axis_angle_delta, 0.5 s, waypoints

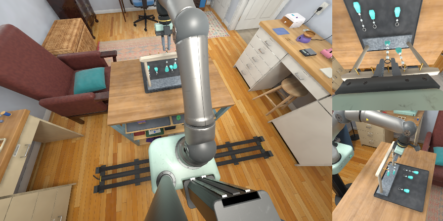R 619 27 264, -26 -1 -97, 3 -100 0, 19. Camera -6 139 688, 44 -8 -89, -17 -98 0

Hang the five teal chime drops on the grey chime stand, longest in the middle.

position: -0.4 0.0 0.0; rotation: 0.83 -0.55 0.03 0.1; gripper: 1.5
